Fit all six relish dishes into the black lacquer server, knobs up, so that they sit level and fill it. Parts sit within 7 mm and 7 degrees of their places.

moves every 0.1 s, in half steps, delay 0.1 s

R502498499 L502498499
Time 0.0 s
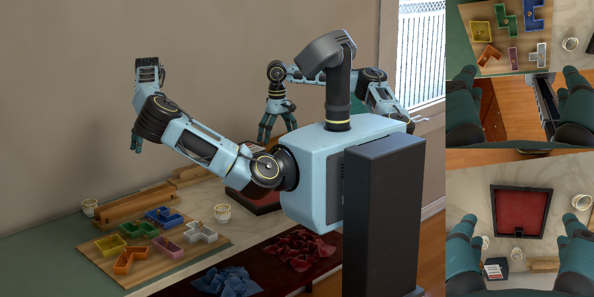C520 R538658696500600500416500445112t519434631i519566631m481566631r481434631e613615683 L442638635500600500584500555112t519566631i519434631m481434631r481566631e457598561

R502494499 L502492499
R502480499e496482499 L502480499e501482504
R502462499e496464499 L502462499e501464504
R502448499e498450501 L503448497e499450504
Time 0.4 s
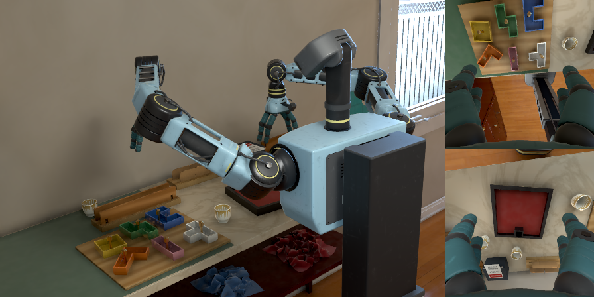C520 R538656696500600500416500445112t519434631i519566631m481566631r481434631e613614683 L442636635500600500584500555112t519566631i519434631m481434631r481566631e457597561

R503448497e498448501 L503448497e499448504
R503462497e498460501 L503460497e499460504
R502480499 L502480499
hold
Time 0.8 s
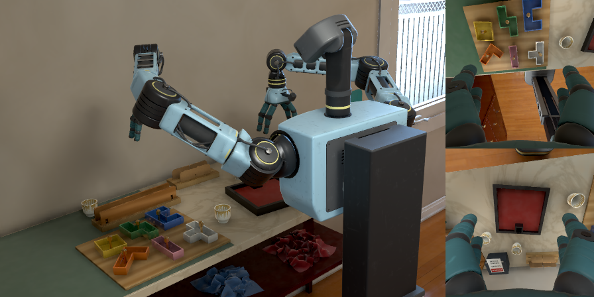C520 R538648696500600500416500445112t519434631i519566631m481566631r481434631e613606683 L442628635500600500584500555112t519566631i519434631m481434631r481566631e457589561

hold
hold
hold
hold
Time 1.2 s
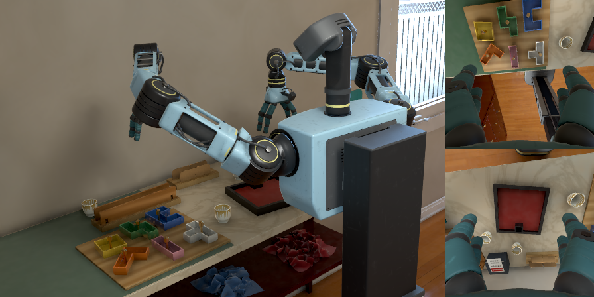C520 R538648696500600500416500445112t519434631i519566631m481566631r481434631e613605683 L442628635500600500584500555112t519566631i519434631m481434631r481566631e457588561

B501500502
B505499509
B512497521
B519496535
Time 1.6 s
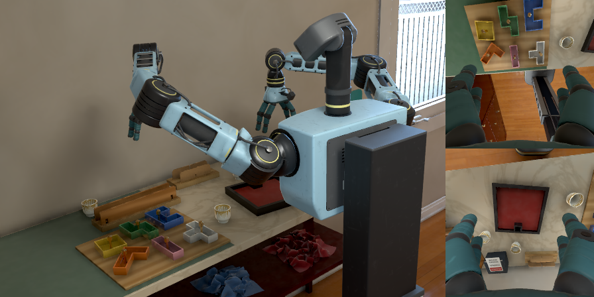C520 R535648696500600500418500443112t519434631i519566631m481566631r481434631e609605686 L441627633500600500582500557112t519566631i519434631m481434631r481566631e457588560

B526495547
B532495558
B537494566
B540493573
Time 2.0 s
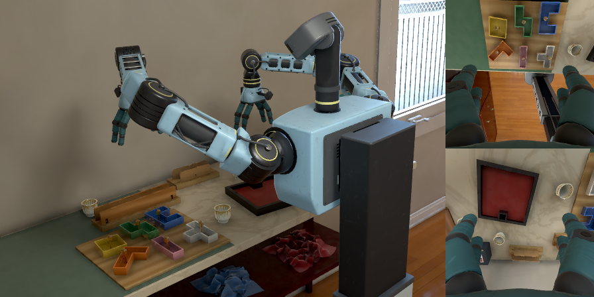C520 R514648701500600500426500433112t519434631i519566631m481566631r481434631e593605697 L429628625500600500574500567112t519566631i519434631m481434631r481566631e455588556

B543493578
B544493581
B545493581
B543493579
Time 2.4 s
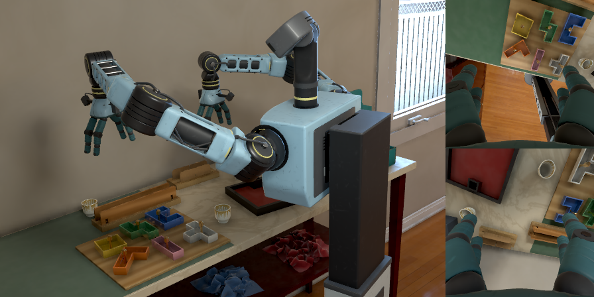C520 R479648700500600500443500418112t519434631i519566631m481566631r481434631e557605714 L412628608500600500557500582112t519566631i519434631m481434631r481566631e453588546

B541494575
B538494568
B533494560
B527495550
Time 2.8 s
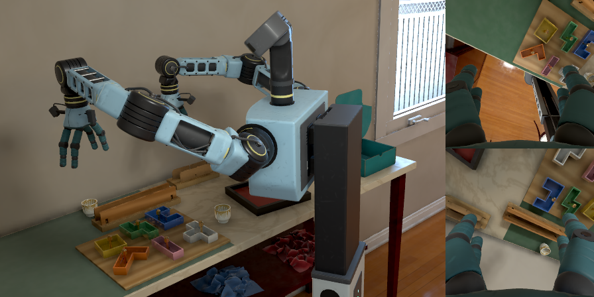C520 R446648692500600500461500408112t519434631i519566631m481566631r481434631e520605722 L400628588500600500539500592112t519566631i519434631m481434631r481566631e454588536

B521496538
B514497525
B506499512
hold
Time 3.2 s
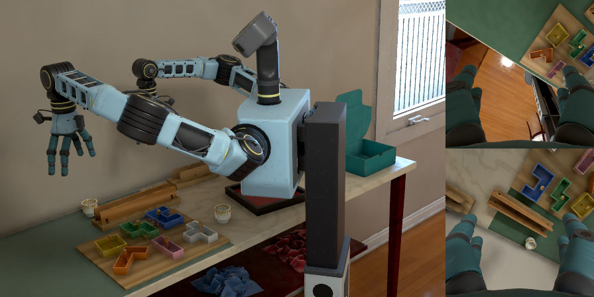C520 R431648686501600500470500405112t519434631i519566631m481566631r481434631e498605724 L396628578500600500530500596112t519566631i519434631m481434631r481566631e455588530

hold
hold
hold
hold
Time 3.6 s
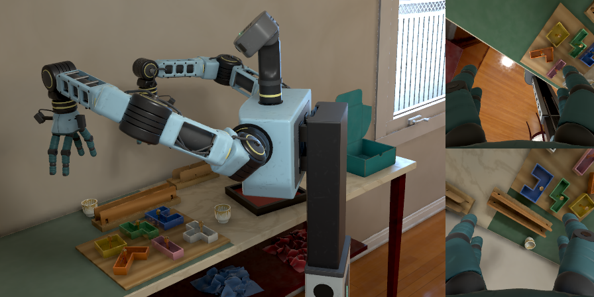C520 R432648686500600500470500405112t519434631i519566631m481566631r481434631e498605723 L397627578500600500530500595112t519566631i519434631m481434631r481566631e455588530

R518500511 L503516511500502500500t500490500i500510500m500510500r500490500
R544498521 L511532521500506500500t500488500i500512500m500512500r500488500
R579496538 L517560539500510500500t500489500i500511500m500511500r500489500
R604498553 L519582554500514500500t500489500i500511500m500511500r500489500
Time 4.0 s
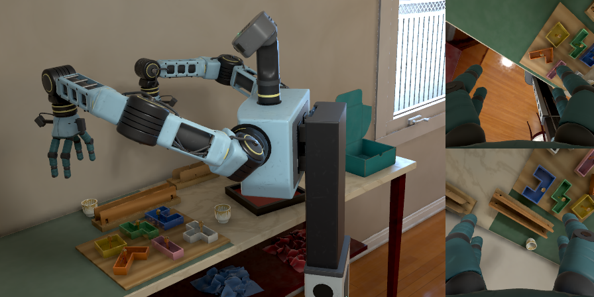C520 R435648688500600500470500405112t519434631i519566631m481566631r481434631e500605725 L397631580500600500532500595096t519556631i519443631m481443631r481557631e455589530

R624500564 L517604570500516500500t500489500i500511500m500511500r500489500
R635500571 L517618579500518500500t500489500i500511500m500511500r500489500e469524533
R640500574 L516624582502518500500t500489500i500511500m500511500r500489500e467526541
R641500572 L519626581501518502500t500489500i500511500m500511500r500489500e465528549
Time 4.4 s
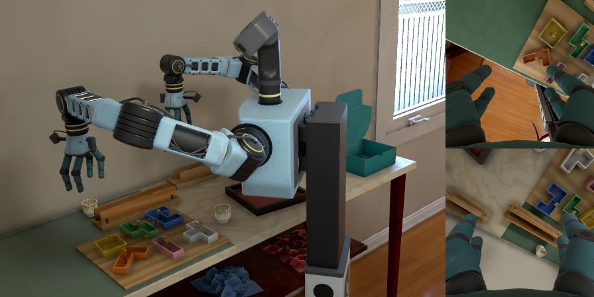C520 R455648699499600500470500405112t519434631i519566631m481566631r481434631e517608736 L399649592501600499540500591071t519543631i519456631m481456631r481545631e451592533

R630500564 L517626581501518502500t500489500i500511500m500511500r500489500e464534555
R612498555 L517626579502520500500t500488500i500511500m500511500r500489500e462540563
R586498542 L515626578502520500500t500488500i500512500m500512500r500488500
R563498530 L516622576502518500500t500494500i500512500m500512500r500488500
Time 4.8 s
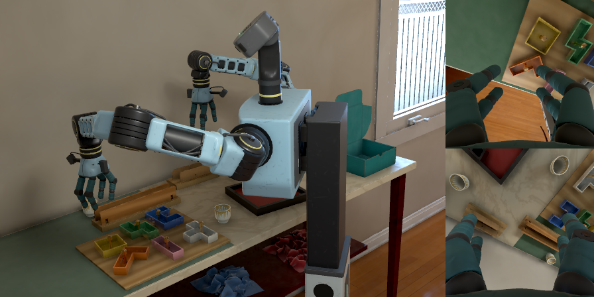C520 R478648711499600500470499405112t519434631i519566631m481566631r481434631e544617741 L402673607501600499551501586040t519526632i519470632m481470632r481530632e443599545

R537500518 L513612569501516502500t500495499i500506499m500506499r500494499
L512596559502514500500t500498499i500503499m500503499r500497499
R508498500 L509574546502512500500t500493498i500509497m500509497r500491497
L506552533502508500500t500498500i500503500m500503500r500497500
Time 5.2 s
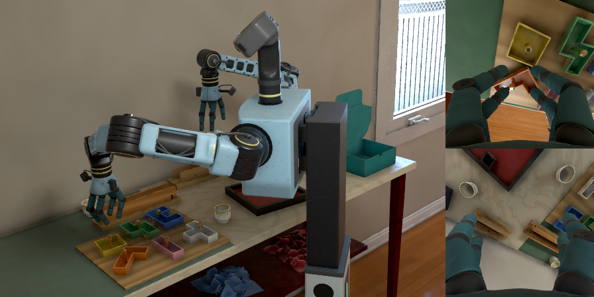C520 R482648713500600500470500405112t519434631i519566631m481566631r481434631e549619741 L404689617501600499558500582029t519522631i519477631m481477631r481523631e439606554

L506530518t500494498i500511497m500511497r500489497
L502512507501502502500t500502501i500498501m500498501r500502501
Li500497501m500497501r500502501
hold
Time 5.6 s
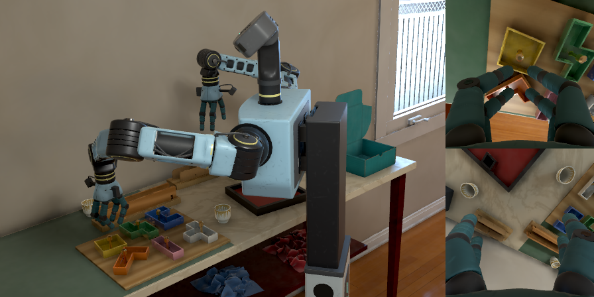C520 R483648713500600500470500405112t519434631i519566631m481566631r481434631e549619741 L405694621500600499560500580020t519518630i519483630m481483630r481517630e438609558

Li500498501m500498501r500502501
L503500497
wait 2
R503498495
hold
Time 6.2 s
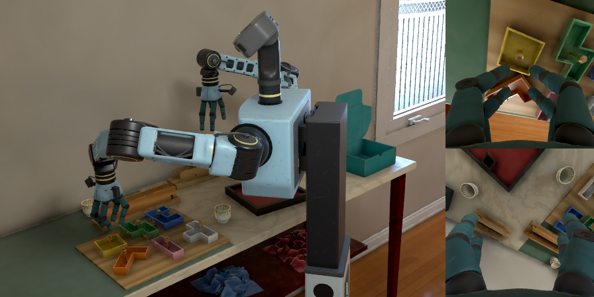C520 R482648713500600500470500405112t519434631i519566631m481566631r481434631e549619741 L405694621500600500560500580025t519521631i519479631m481479631r481520631e438609558

hold
hold
L500514498
L500532500
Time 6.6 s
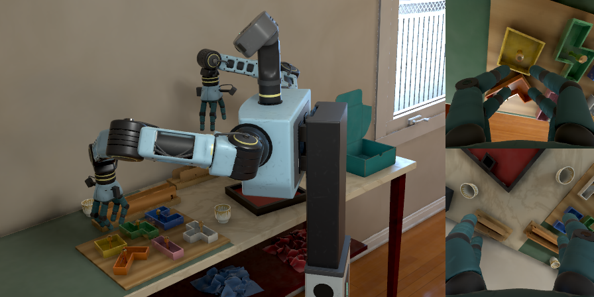C520 R483648713500600500470500405112t519434631i519566631m481566631r481434631e549618741 L405695621500600500560500580025t519521631i519479631m481479631r481520631e438610558

L498554500502500500500
L499564498t500495500i500505500m500505500r500495500
L499562498e496528516
L501550496t500495500i500505500m500505500r500495500
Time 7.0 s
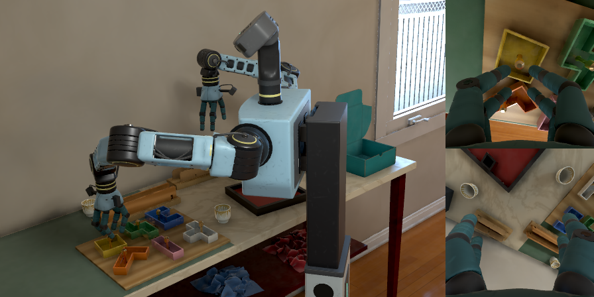C520 R483648713500600500470500405112t519434631i519566631m481566631r481434631e549619741 L404703621500600500560500580021t519518631i519481631m481481631r481518631e437614560

L500532498t500495500i500505500m500505500r500495500
Lt500495500i500505500m500505500r500495500
L503506497t500497500i500503500m500505500r500495500
Lt500501500i500500499m500505500r500495500
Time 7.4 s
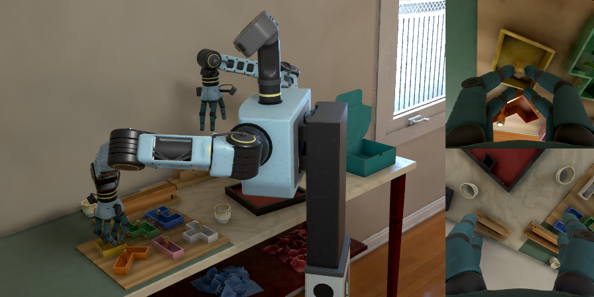C520 R483648713500600500470500405112t519434631i519566631m481566631r481434631e549618741 L404709621500600500560500580012t519513632i519485632m481488631r481512631e437617562

Li500500499m500505500r500495500
Lm500505500r500495500
Lt500499500i500501500r500497500
Lt500491496i500513495m500511494r500489494
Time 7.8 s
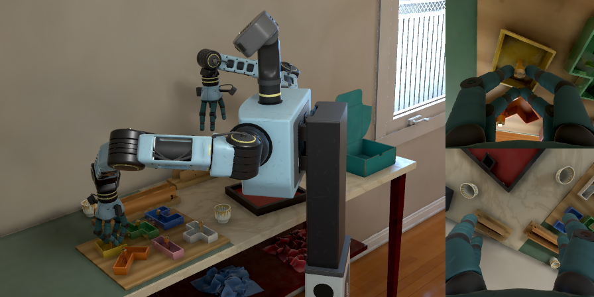C520 R483648713500600500470500405112t519434631i519566631m481566631r481434631e549618741 L404709621500600500560500580014t519515631i519485631m481493631r481507631e437617562

Lt500483492i500524489m500521487r500479487
Lt500479489i500531482m500528480r500472480
Li500530483m500527482r500473482
hold
L503496497
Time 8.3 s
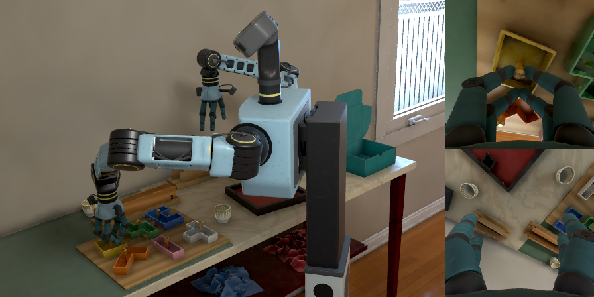C520 R483648713500600500470500405112t519434631i519566631m481566631r481434631e549618741 L404709621500600500560500580008t519512630i519487631m481495630r481505630e437617562

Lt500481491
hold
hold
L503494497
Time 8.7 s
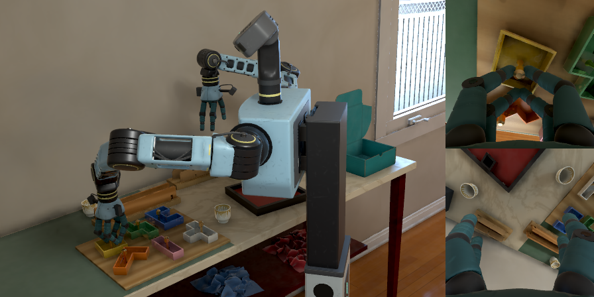C520 R483648713500600500470500405112t519434631i519566631m481566631r481434631e549618741 L404709621500600500560500580008t519512630i519487631m481495630r481505630e437616561

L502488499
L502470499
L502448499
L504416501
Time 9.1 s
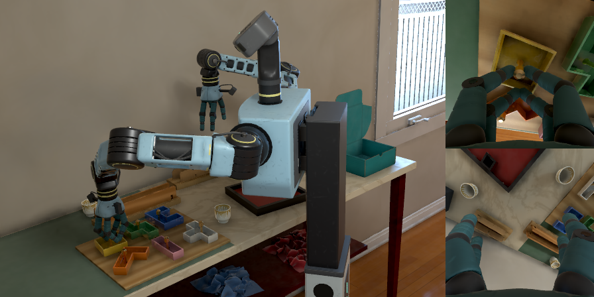C520 R483648713500600500470500405112t519434631i519566631m481566631r481434631e549618741 L404706621500600500560500580008t519512630i519487631m481495630r481505630e437615561

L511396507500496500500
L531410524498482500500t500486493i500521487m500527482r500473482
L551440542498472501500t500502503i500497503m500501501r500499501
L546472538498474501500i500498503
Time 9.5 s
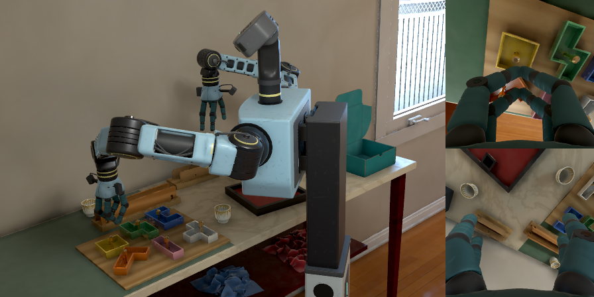C520 R483648713500600500470500405112t519434631i519566631m481566631r481434631e549618741 L408690624499600500554500584000t519506629i519494628m481494630r481505630e439606560

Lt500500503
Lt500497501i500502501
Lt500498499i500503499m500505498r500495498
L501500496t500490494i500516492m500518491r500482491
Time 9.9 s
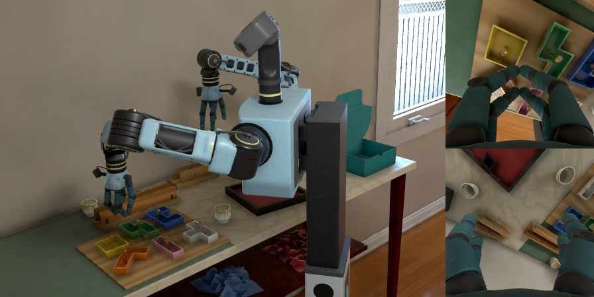C520 R483648713500600500470500405112t519434631i519566631m481566631r481434631e549618741 L412689628499600499548501588000t519506632i519492631m481493632r481507632e439605562

Lt500491495i500515493m500517492r500483492
Lt500498499i500504498m500507497r500493497
L500504494500498500500t500499500i500503499m500505498r500495498
L488518481500492500500t500504501i500497500m500499499r500502499
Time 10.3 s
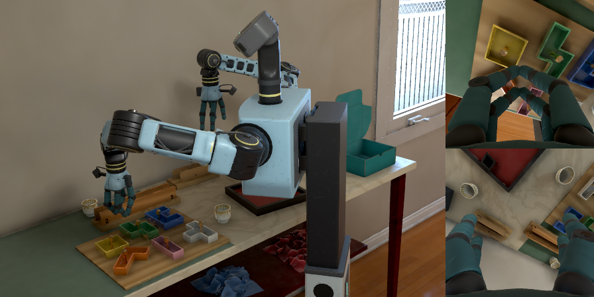C520 R483648713500600500470500405112t519434631i519566631m481566631r481434631e549618741 L412689628499600499548501588000t519506630i519494630m481494632r481506632e439605562

L477532469502486499500t500511500i500490500m500490499r500511499
L470540462502482499500t500514500i500486500m500485499r500515499
L472538464502484499500t500511500m500487500r500513500
L484524475500488500500
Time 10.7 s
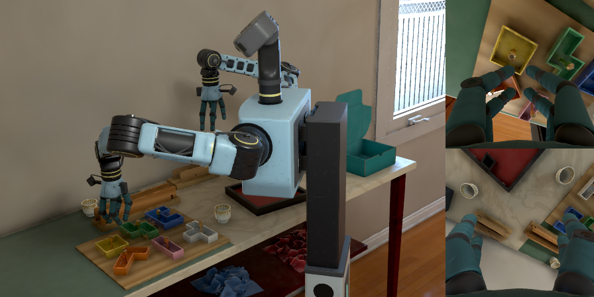C520 R483648713500600500470500405112t519434631i519566631m481566631r481434631e549618741 L407695622500600500540500592021t519519631i519482631m481482631r481518631e438609559

L493510488r500503500
Lm500499500
Lr500499500
Lt500499500m500501500
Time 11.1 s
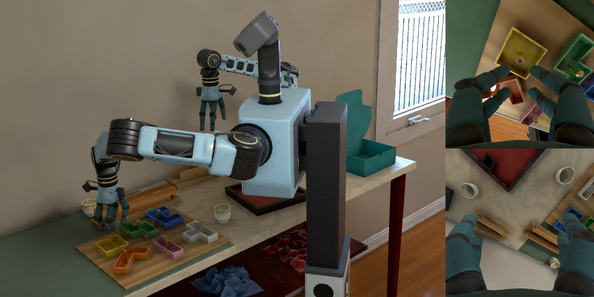C520 R483648713500600500470500405112t519434631i519566631m481566631r481434631e549618741 L406696621500600500538500593026t519521631i519479631m481479631r481521631e438609559

L502504499
L502516499
L502532499502500500500
L503546497
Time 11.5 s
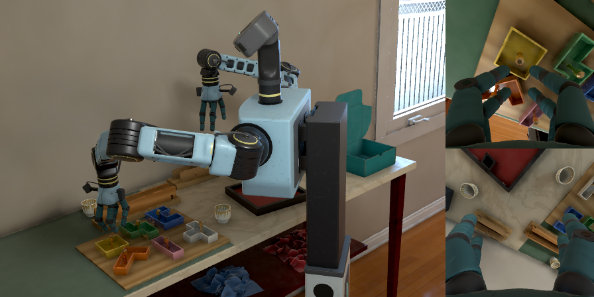C520 R483648713500600500470500405112t519434631i519566631m481566631r481434631e549618741 L406698621500600500538500593025t519520631i519479631m481480631r481520631e438610559

L503554497t500495500i500504500m500505500r500495500
L503550497
L502540499t500495500i500504500m500505500r500495500
L500524498t500495500i500504500m500505500r500495500e498524501
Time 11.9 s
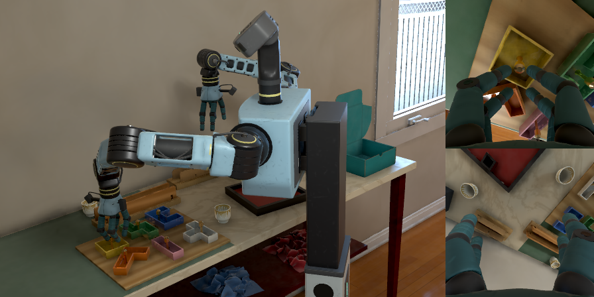C520 R483648713500600500470500405112t519434631i519566631m481566631r481434631e549618741 L406707621500600500538500593018t519516631i519482631m481483631r481517631e437614560

Lt500495500i500504500m500505500r500495500e497524497
L503504497t500495500i500504500m500505500r500495500
Lt500501500i500499500m500505500r500495500
Lm500505500r500495500
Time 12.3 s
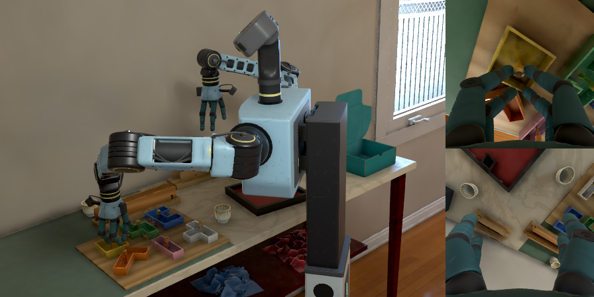C520 R483648713500600500470500405112t519434631i519566631m481566631r481434631e549618741 L406709621500600500538500593012t519513632i519484631m481490631r481510631e437618560

Lm500505500r500495500
Lt500498500i500501500
L500498498t500490496i500514495m500512494r500488494
Lt500482492i500525488m500522486r500478486
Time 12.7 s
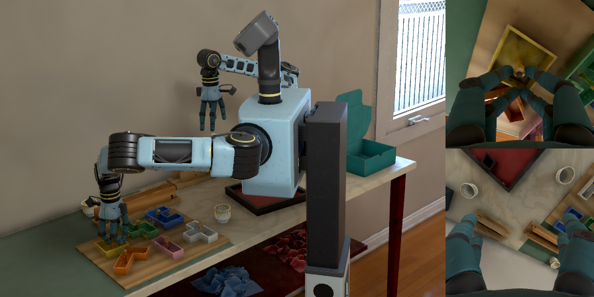C520 R483648713500600500470500405112t519434631i519566631m481566631r481434631e549618741 L406709621500600500538500593013t519513631i519484631m481493631r481507631e437618560

Lt500479489i500530483m500528481r500472481
L500494498t500481490
L502484499t500481490i500530483
L502466499
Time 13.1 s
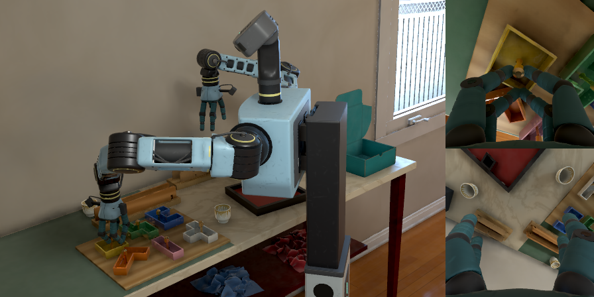C520 R483648713500600500470500405112t519434631i519566631m481566631r481434631e549618741 L406708621500600500538500593008t519511630i519486630m481495630r481505630e437618560

L502442499
L504410499
L512396509500496498500
L531410531500484498500
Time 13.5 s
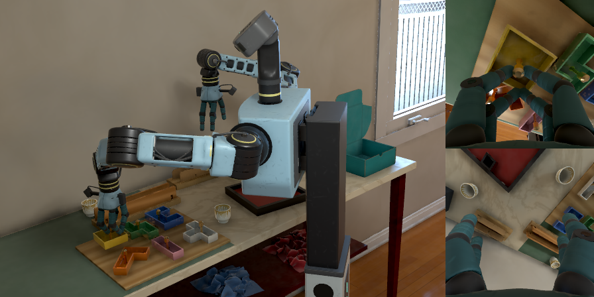C520 R483648713500600500470500405112t519434631i519566631m481566631r481434631e549618741 L406698621499600501538500593008t519511630i519486630m481495630r481505630e437614558

L550442548500476498500
L553472552500474500500
L543490542500478500500e505482538
L525496525e504490526
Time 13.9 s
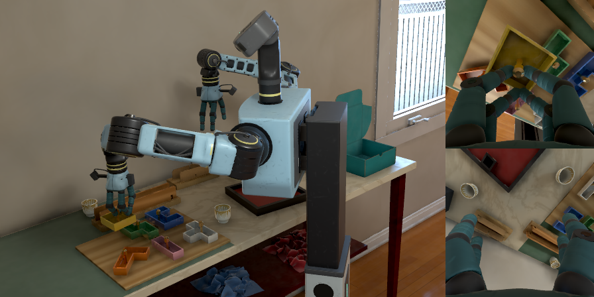C520 R483648713500600500470500405112t519434631i519566631m481566631r481434631e549618741 L414689629500600501526499597008t519511630i519486630m481495630r481505630e438608560

L512498509500494500500
hold
hold
hold
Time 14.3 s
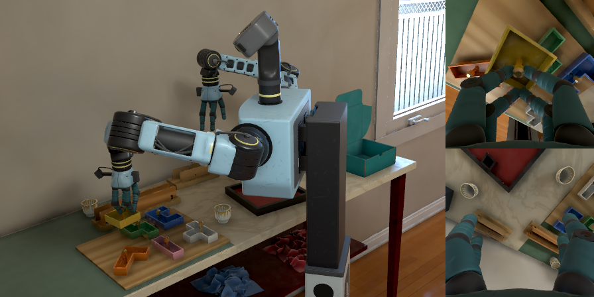C520 R483648713500600500470500405112t519434631i519566631m481566631r481434631e549618741 L416689631500600500522500598008t519511630i519486630m481495630r481505630e439606563

B499499498
B495493490
B487484477
B478473462
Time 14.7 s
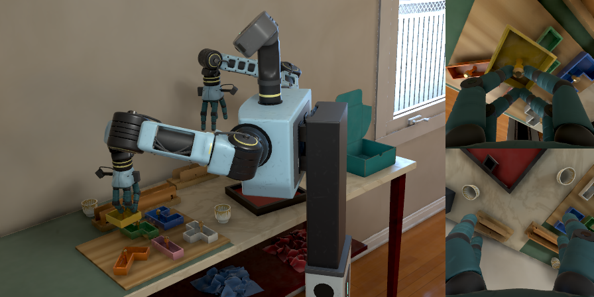C520 R487648715501600500467501405112t519434631i519566631m481566631r481434631e556618743 L418689636501600501525499597008t519511630i519486630m481495630r481505630e440606568

B470464448
B464457437
B459452430
B457449426
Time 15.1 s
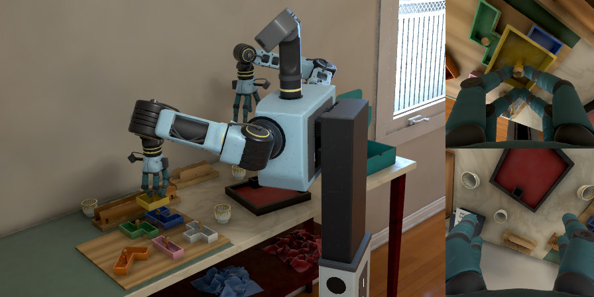C520 R519648732500600500454500411112t519434631i519566631m481566631r481434631e584619748 L440689663500600500538499592008t519511630i519486630m481495630r481505630e449606588

B456449426
L500498494 B458452429
B462456435
B468462444
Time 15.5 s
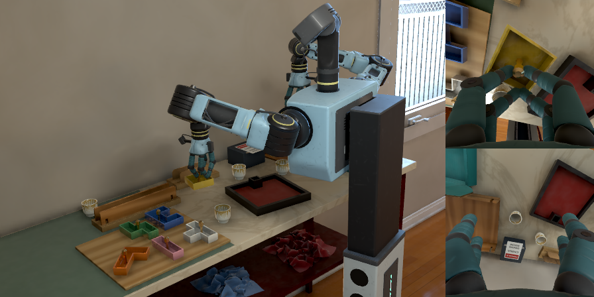C520 R568648747500600500437500422112t519434631i519566631m481566631r481434631e634619749 L476689696500600500556500583008t519511630i519486630m481495630r481505630e469606620

B475470456
B483480470
B492490485
hold
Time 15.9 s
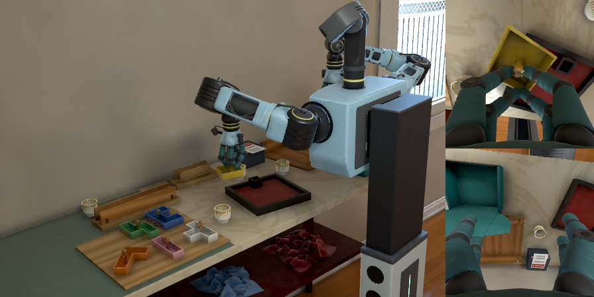C520 R597648751500600500428500430112t519434631i519566631m481566631r481434631e667618744 L499688711500600500566500575008t519511630i519486630m481495630r481505630e486606639

hold
hold
hold
hold
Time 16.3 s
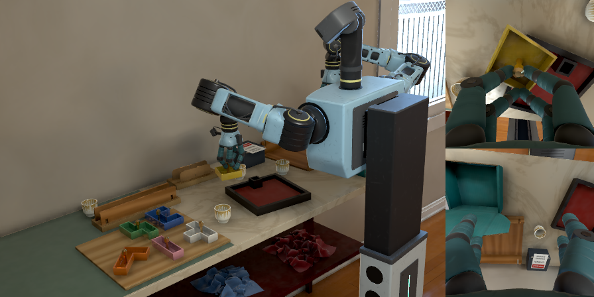C520 R595648750501600500429500430112t519434631i519566631m481566631r481434631e667618744 L497689710501600500565499576008t519511630i519486630m481495630r481505630e486606639

hold
hold
hold
L521500505500490500500
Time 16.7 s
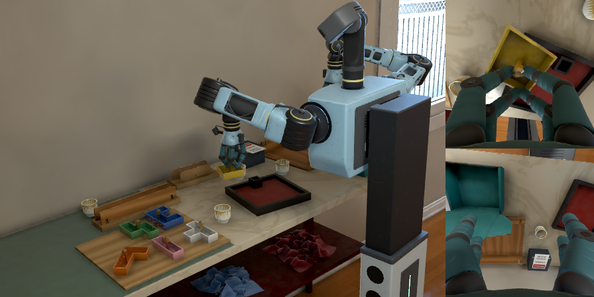C520 R596648751500600500428500430112t519434631i519566631m481566631r481434631e668618744 L499689711500600500566500575008t519511630i519486630m481495630r481505630e486606640

L550502515500482502500
L575518523499474504500t500482491i500531482
L577538523499472504500
L556554516499478504500
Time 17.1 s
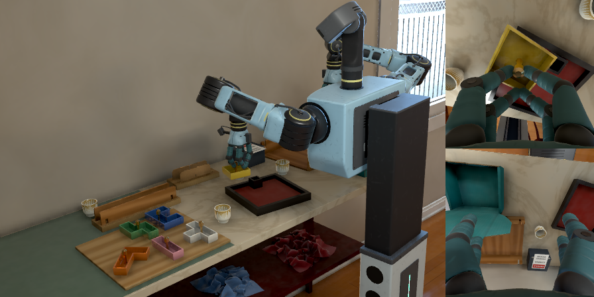C520 R596648751500600500428500430112t519434631i519566631m481566631r481434631e668618744 L508691714498600499556501583008t519511630i519486630m481495630r481505630e490606646

L529556507
L508538500500496500500
hold
hold
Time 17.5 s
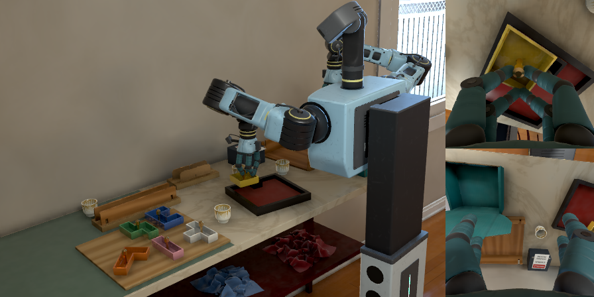C520 R596648751500600500428500430112t519434631i519566631m481566631r481434631e667618744 L512699716498600499551502586008t519511630i519486630m481495630r481505630e493610650

hold
hold
L500500498
L500502498
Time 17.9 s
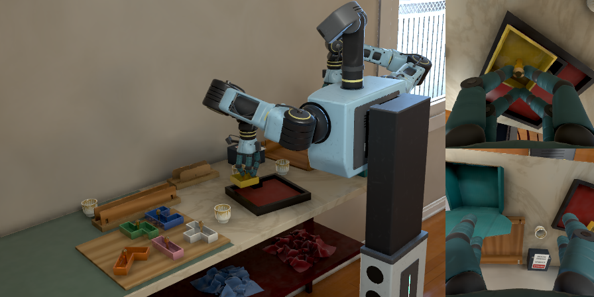C520 R596648751500600500428500430112t519434631i519566631m481566631r481434631e668618744 L512699715498600499551502586008t519511630i519486630m481495630r481505630e493610650

L501506496
L501508496
L501510496
L500510498
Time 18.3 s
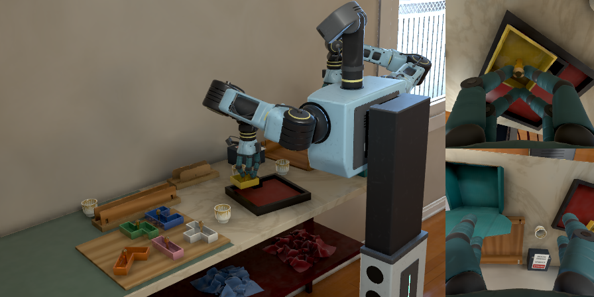C520 R596648751500600500428500430112t519434631i519566631m481566631r481434631e668618744 L512700715498600499551502586008t519511630i519486630m481495630r481505630e493611650

L500512498
L499512498
L499512496
L499510496
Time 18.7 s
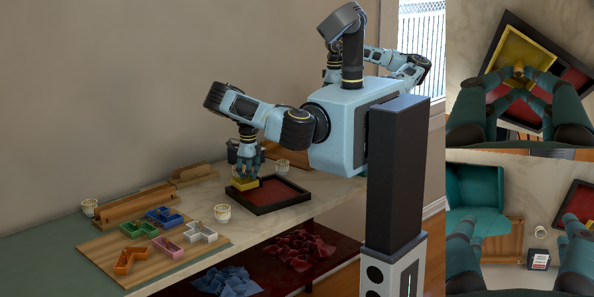C520 R596648751500600500428500430112t519434631i519566631m481566631r481434631e668618744 L512703716498600499551502586008t519511630i519486630m481495630r481505630e493612651

R501498496 L501510496
L501512496
L500512498
L500512498
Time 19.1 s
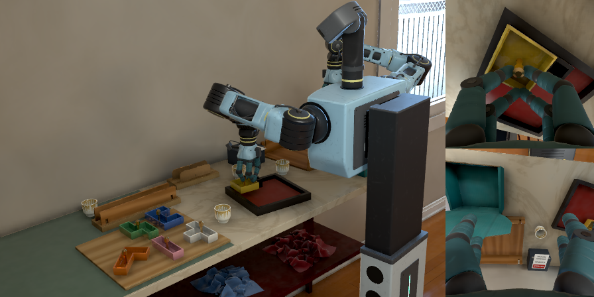C520 R596648751500600500428500430112t519434631i519566631m481566631r481434631e668618744 L512705715498600499551502586008t519511630i519486630m481495630r481505630e493614651

L499510498502498500500
L499512496
L499512496
L501512496
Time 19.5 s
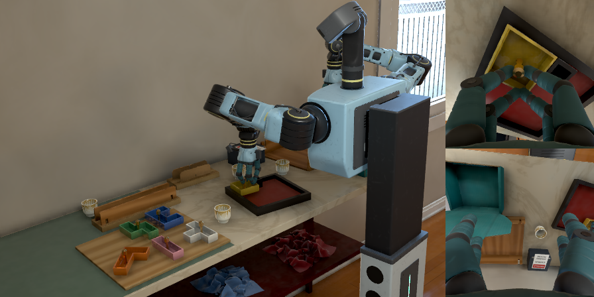C520 R596648751500600500428500430112t519434631i519566631m481566631r481434631e668618744 L512707715498600499550502586008t519511630i519486630m481495630r481505630e493615652

L500510498
L500506498
hold
hold
Lt500491496i500517492m500515492r500486492
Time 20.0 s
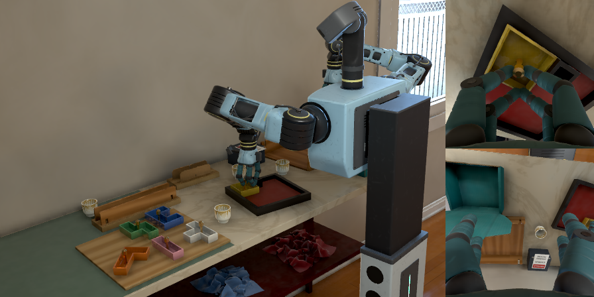C520 R596648751500600500428500430112t519434631i519566631m481566631r481434631e668618744 L512709716498600499550501586008t519511630i519486630m481495630r481505630e493616652

Lt500499500i500499500m500501500r500501500
L501498496t500502500i500498500m500498500r500502500
Lt500504500i500496500m500496500r500503500
L500496498t500509500i500492500m500487500r500511500
L500490498t500509500i500491500r500512500
